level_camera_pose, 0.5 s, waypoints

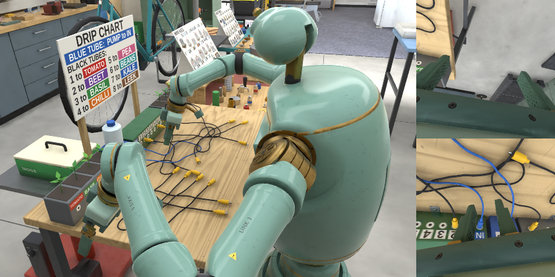R -160 597 1060, -31 95 -3, 10 0 -99, 31. L -241 526 540, -40 90 14, -31 1 -95, 110. Base. Camera 692, -1 49 87, 100 2 0
R460649515469595497510500401031 L440631385460590514469501405110 B500500500

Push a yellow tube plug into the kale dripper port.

R489654485476595479564499423031
